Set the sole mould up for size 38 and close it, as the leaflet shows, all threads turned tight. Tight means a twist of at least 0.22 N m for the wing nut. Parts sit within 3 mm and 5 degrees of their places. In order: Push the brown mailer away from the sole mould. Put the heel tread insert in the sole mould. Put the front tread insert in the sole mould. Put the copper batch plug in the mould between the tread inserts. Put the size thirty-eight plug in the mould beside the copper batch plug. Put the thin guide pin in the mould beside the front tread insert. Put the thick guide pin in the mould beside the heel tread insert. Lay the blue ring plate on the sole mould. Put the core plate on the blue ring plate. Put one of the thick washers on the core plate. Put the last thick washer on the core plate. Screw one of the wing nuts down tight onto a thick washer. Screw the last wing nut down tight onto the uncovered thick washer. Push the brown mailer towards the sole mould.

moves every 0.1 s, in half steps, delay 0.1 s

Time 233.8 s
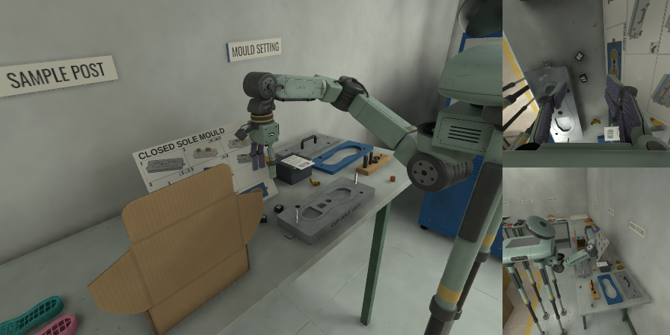C526 R504591435500600500450500586066e579551480

R551498609
R550500611e574526536
R548500610
R541504611500498500500
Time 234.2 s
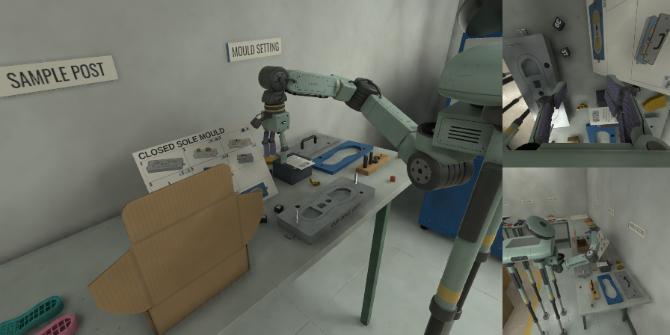C526 R513590455500600500449500586066e592555486

R535504615500496500500
R525508617501496498500e549498507
R515512619501496498500e537490502
R502516615503494499500e514502502
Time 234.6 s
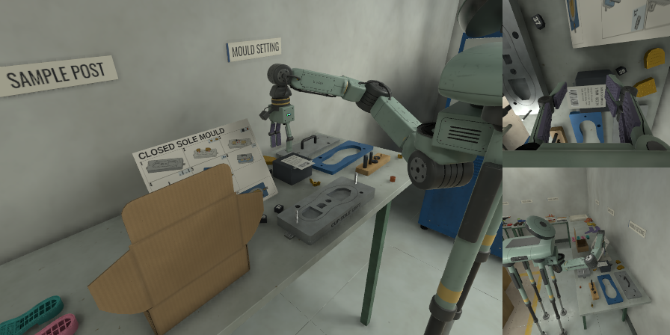C526 R520592482500600499446501584066e606557490

R490522617502492501500e493516506
R475526612502488501500
R460532605502486501500
R439538593502482501500
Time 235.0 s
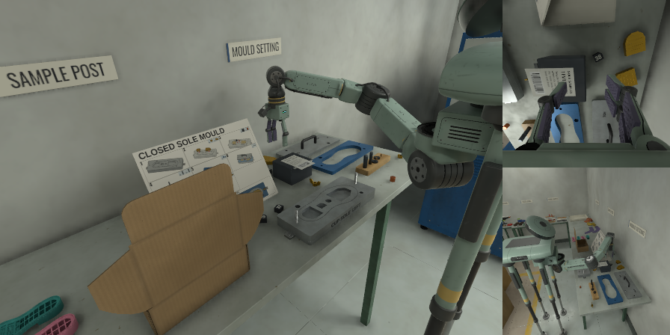C526 R517596503500600499441501581066e604560491

R424544575502476501500
R405548549503470499500
R393550526504468500500
R400548507504470502500
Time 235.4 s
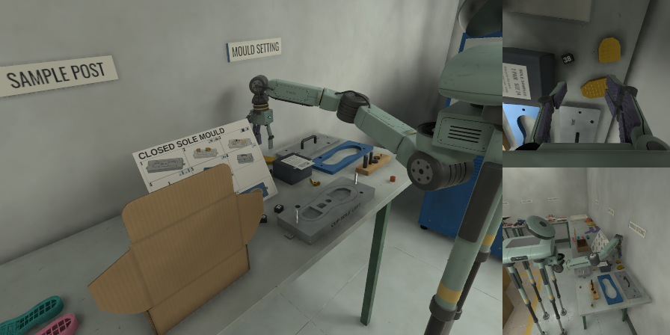C526 R498607517501600499426502567066e579567486

R416546501504474502500
R437542498504482502500
R462534496502490501500
R482518496
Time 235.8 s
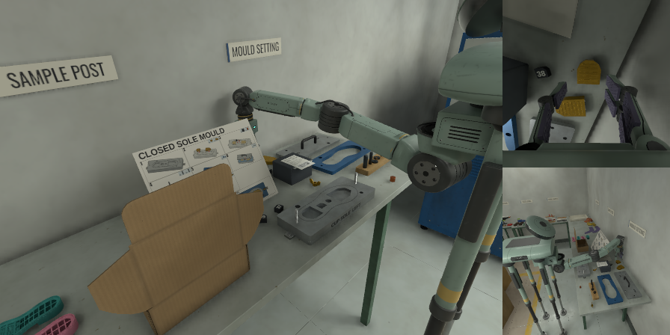C526 R485615517501600499417501556066e564571478

R492506498501498503500
hold
hold
hold
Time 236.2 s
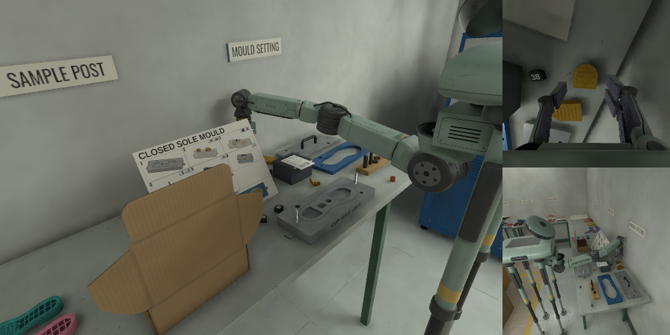C526 R484616517500600500417500555066e564572478

R499514497500504500500
R499528497500508500500
R499538497500508500500
R499534497500506500500
R501530498
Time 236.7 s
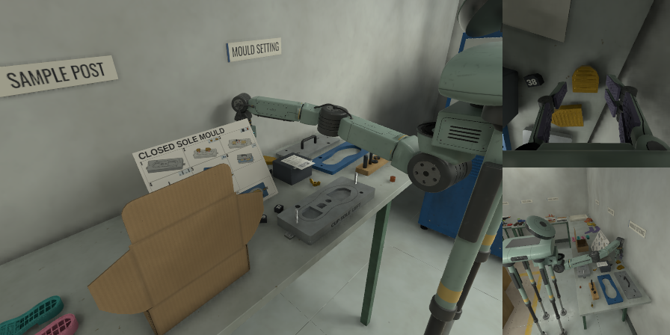C526 R484622517500600500419500559066e566575480

R500526500
R500516500
R500506500
hold
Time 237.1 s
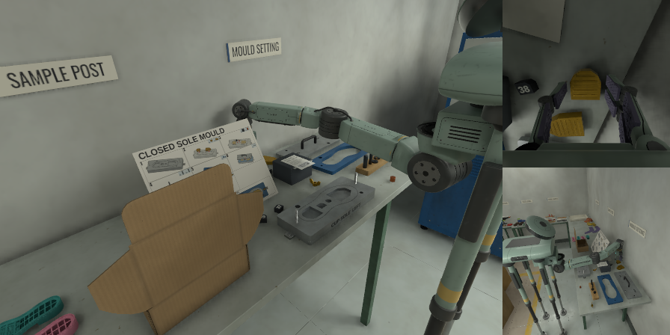C526 R484626517500600500420500560066e566577481

R500500500500500500474
hold
hold
hold
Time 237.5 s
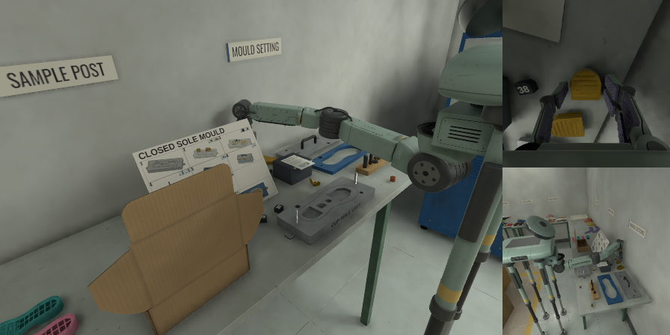C526 R484626517500600500420500560055e566577481

hold
hold
hold
hold
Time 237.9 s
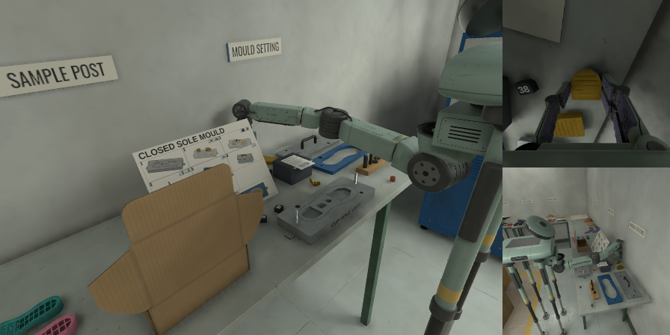C526 R484626517500600500420500560052e566577481

hold
hold
R500486500
R502470501
R516442503500504500500
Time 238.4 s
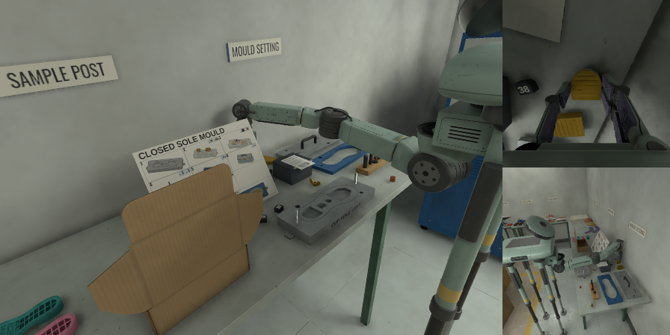C526 R484625517500600500420500560052e566575481

R534422507500508500500
R565420512500516500500
R589426508500522500500
R601436487500522500500
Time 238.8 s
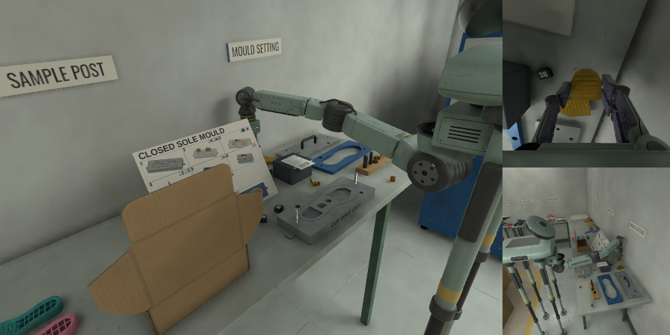C526 R494611518500600500425500566052e578568486

R600440460498518499500
R585448429498510499500
R571456407498504499500
R560464389
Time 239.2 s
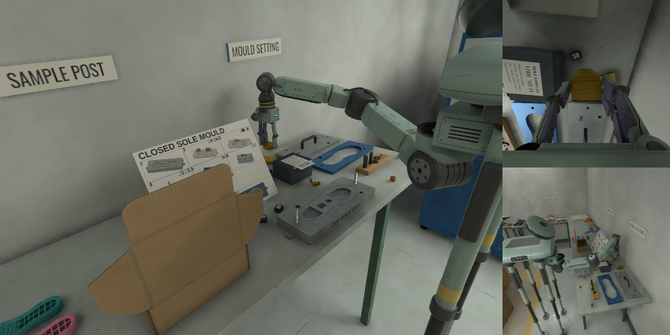C526 R511600511499600501432499574052e596563490

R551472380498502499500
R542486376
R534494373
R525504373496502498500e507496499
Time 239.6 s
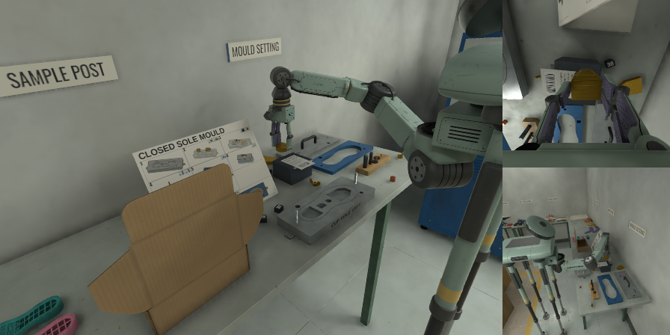C526 R522595487499600501433499574052e609559491

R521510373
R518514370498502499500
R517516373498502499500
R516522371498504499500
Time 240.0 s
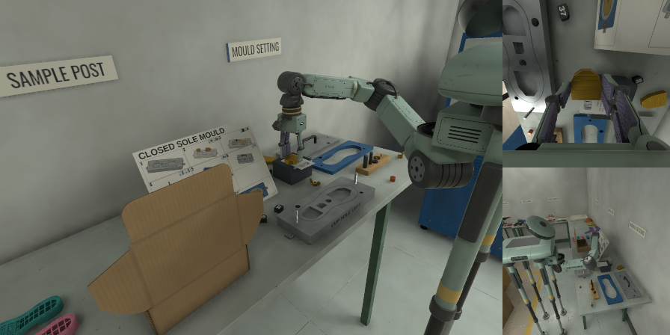C526 R528598458500600501434499575052e609556490

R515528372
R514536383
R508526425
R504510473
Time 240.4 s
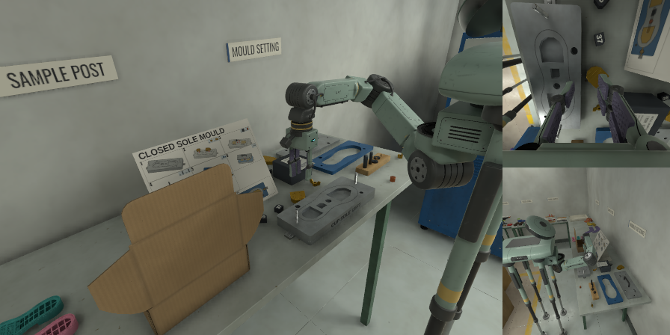C526 R531604434500600501435499576040e602552487

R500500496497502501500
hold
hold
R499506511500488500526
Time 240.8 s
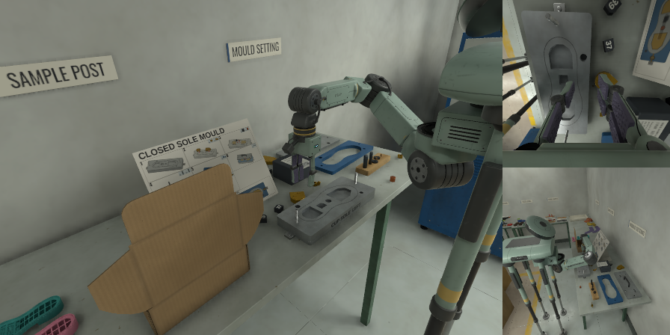C526 R531604432500600501436500577040e602553488

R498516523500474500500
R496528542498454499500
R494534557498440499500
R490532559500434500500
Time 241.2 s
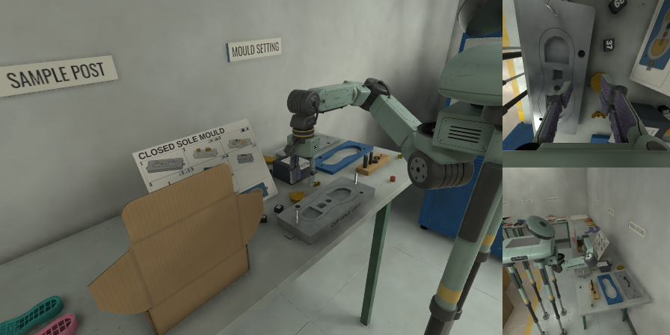C526 R530608438500600500420500560055e604561491

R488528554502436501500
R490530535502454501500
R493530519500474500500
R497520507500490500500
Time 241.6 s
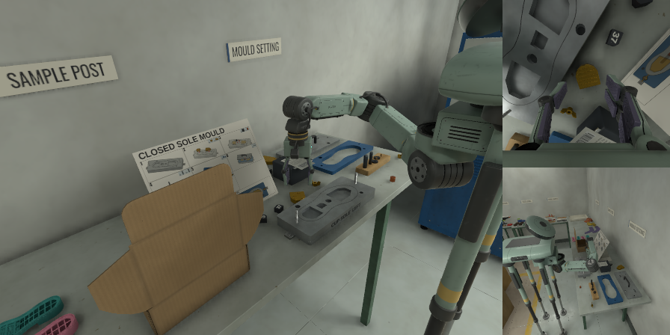C526 R528614448500600500403500525066e605570494

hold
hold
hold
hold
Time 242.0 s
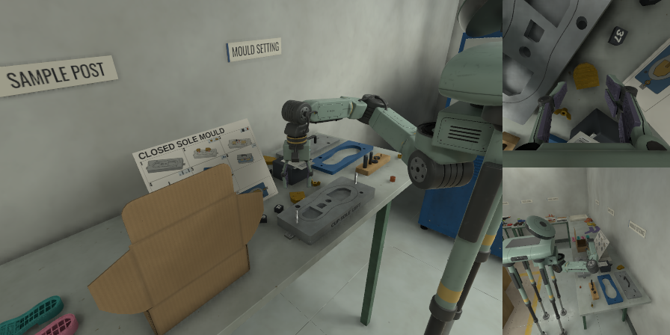C526 R528616448500600500403500523066e605571494

R501512498500488500500
R501526498500476500500
R499536497500472500500
R500536496500476500500
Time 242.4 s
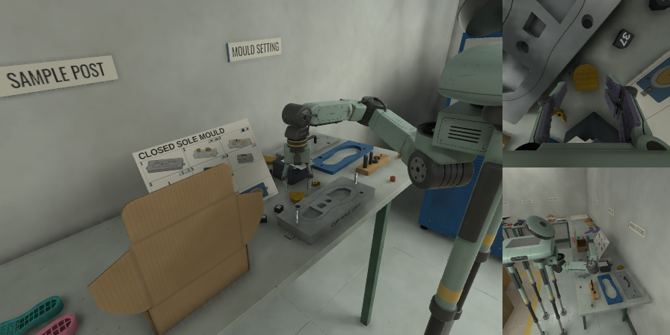C526 R528620448500600500400500510066e604574494

R502534496500484500500
R501530498
R499518502
R500506500
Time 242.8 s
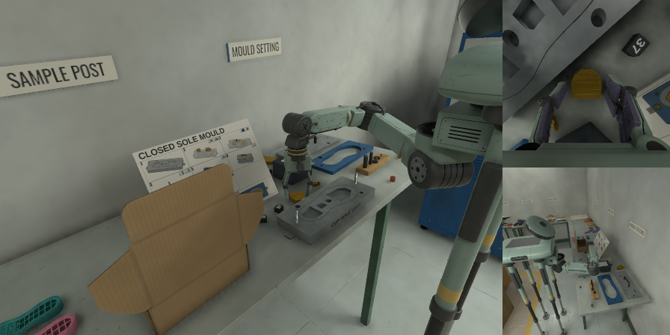C526 R528626448500600500400500503066e604578495

R500500500
R500500500500500500474
hold
hold
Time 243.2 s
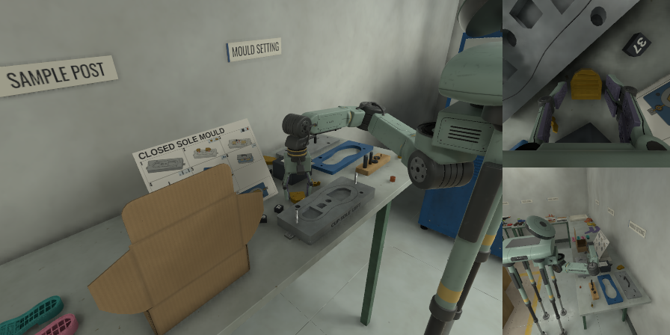C526 R528626448500600500400500503060e604578495

hold
hold
hold
hold
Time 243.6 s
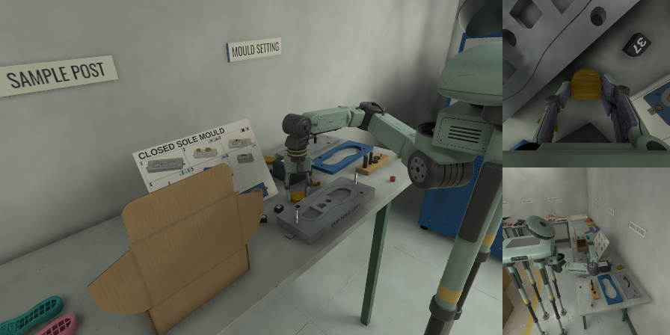C526 R528626448500600500400500503052e604578495

hold
hold
hold
R500486500
R501470498500502500500
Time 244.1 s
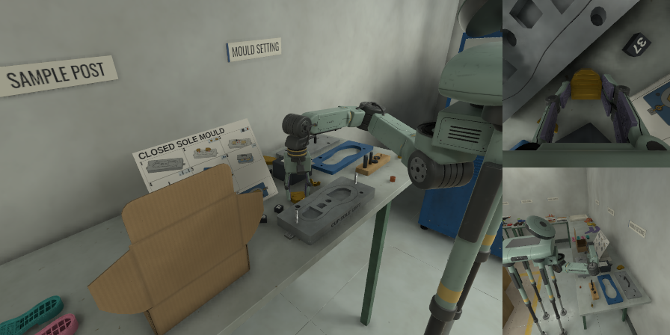C526 R528626448500600500400500503052e604578495

R503450495500506500500
R505438489502512501500e502446490
R510444478500524500500e509424484
R515458463500538500500e508430484
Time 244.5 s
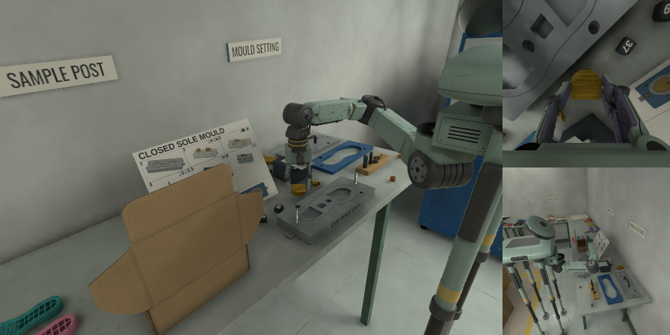C526 R529616446500600500400500509052e604571494

R517466440500552500500e487456485
R513468418500562500500e471458482
R510478406500566500500e458452476
R508488407500564500500e449464477
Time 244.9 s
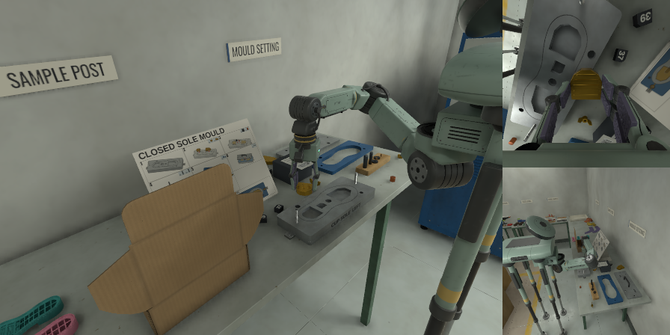C526 R532609432500600501412500547052e602559490

R506504419498556499500e443496485
R502518437498544499500e450508490
R501524461498528499500e466506493
R500524480499514502500
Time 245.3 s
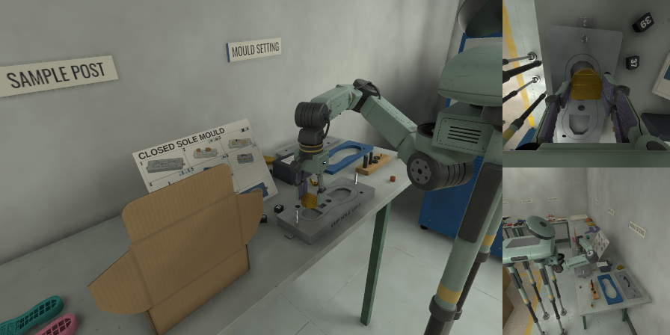C526 R533612416501600500435500576052e590556486

R501514494
hold
hold
R500498500
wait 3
R500506500
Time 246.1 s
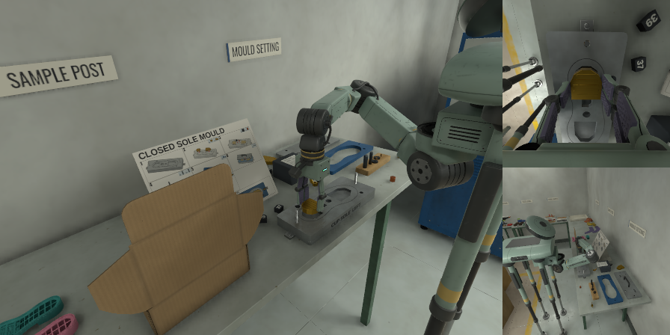C526 R533614415500600500437500578052e590556486

R500514500
R500518500
R500516500
R500516500
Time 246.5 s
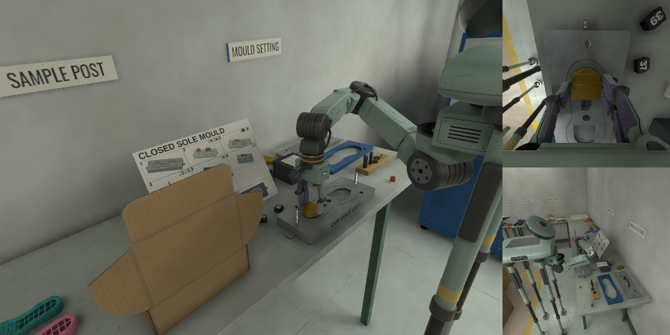C526 R533618415500600500437500578052e589557486

R500518500
R500524500
R500526500
R500526500
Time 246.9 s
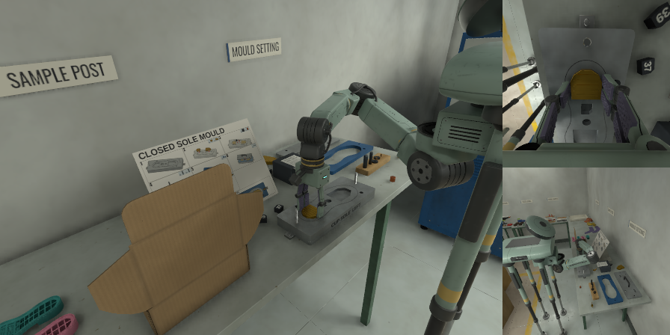C526 R533620415500600500437500578052e589558487

R500530500
R500530500
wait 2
R500520500
R500512500
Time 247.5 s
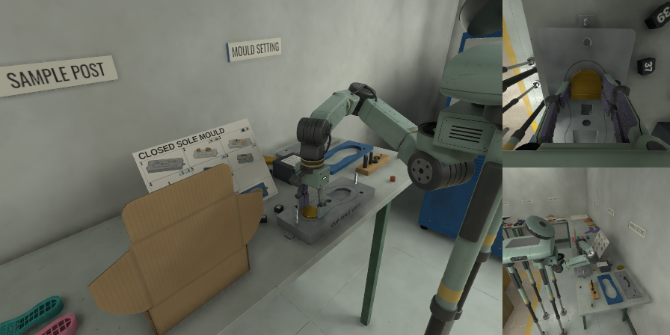C526 R533621415500600500437500578052e589558487

R500504500
R500496500
hold
hold
R500498500500500500510
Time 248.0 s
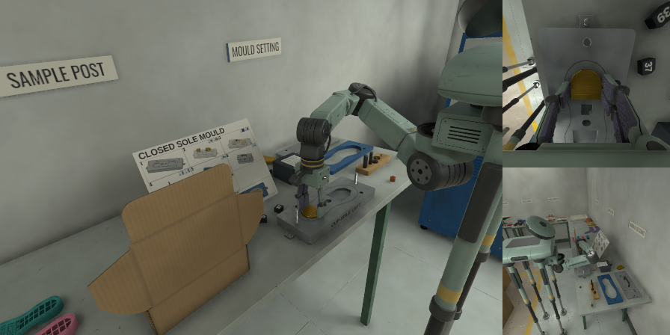C526 R533621415500600500437500578052e589558487

R500498500500500500509
hold
hold
R500500500
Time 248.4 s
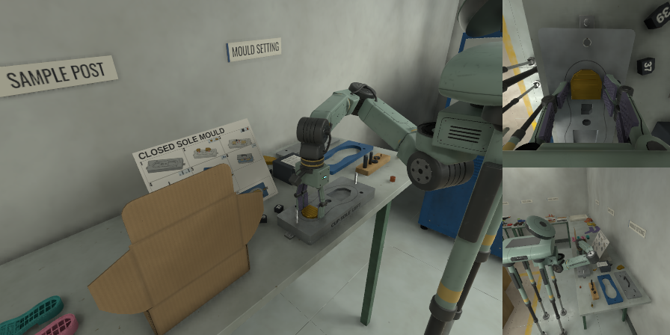C526 R533620415500600500437500578062e589558487

hold
R500498500
R500484500
R501468503
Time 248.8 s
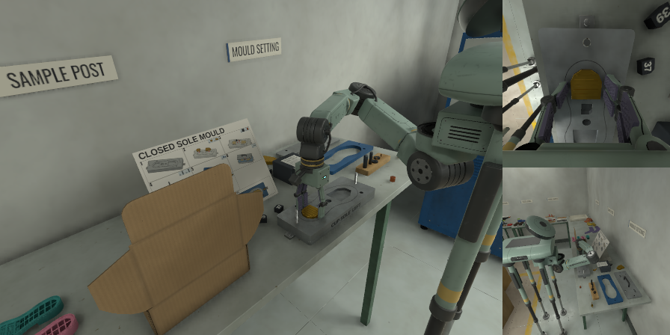C526 R533620415500600500437500578061e589558487

R499452517
R495444535501498498500
R491446562501494498500
R489456585500492500533
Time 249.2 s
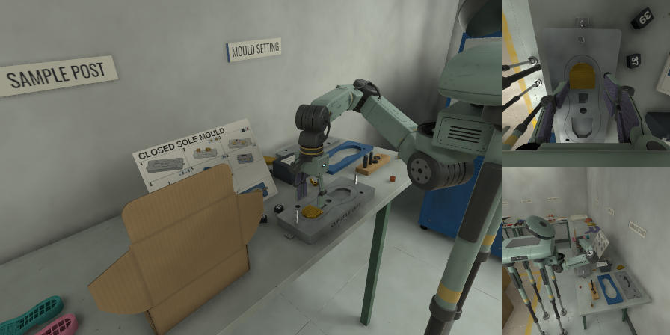C526 R533611419500600500437500577061e592555487

R488466602500492500500
R486474612500490500500
R484478616500490500500
R483480618500490500500
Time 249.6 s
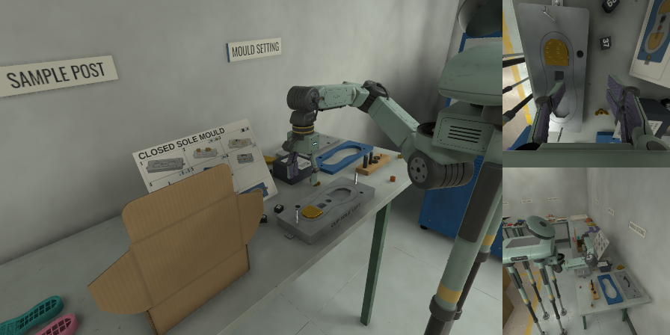C526 R530602442500600499431501573079e605560491

R484482616503490499500e535492501
R483486613503490499500e528484497
R481488617502490501500e516494499
R478492615502490501500e501508503
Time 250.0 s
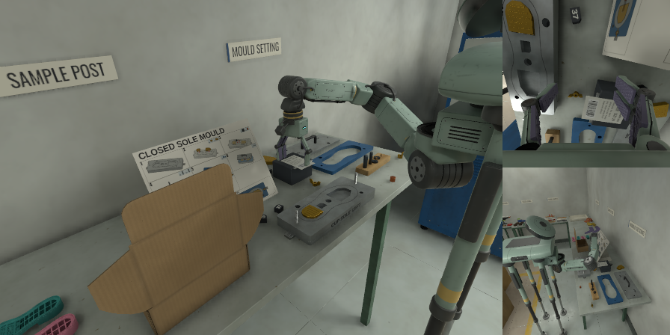C526 R526599466500600499426501567094e610560491

R474496614502490501500
R470496614502488501500
R466504612503488499500e475486493
R463508613504488500500e465482490
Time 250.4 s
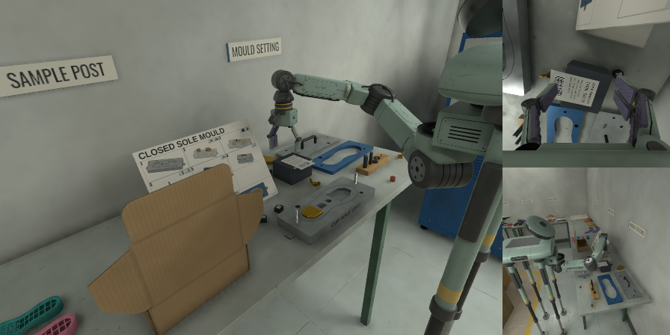C526 R522597487500600498422501562094e608562492

R462512610504488502500
R461522608504490502500
R461536608502492501500
R463546600504492502500
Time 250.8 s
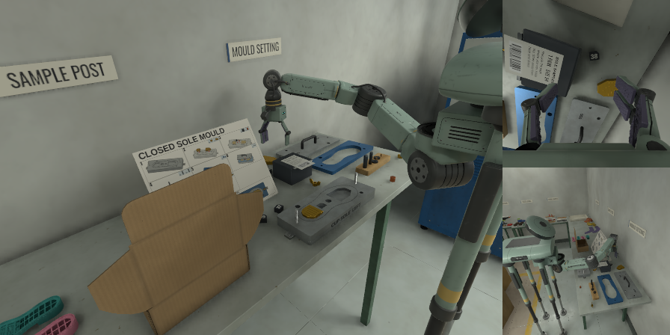C526 R515600510501600499417501556094e599562491

R469560581504494502500
R475564559
R484558535
R491544516
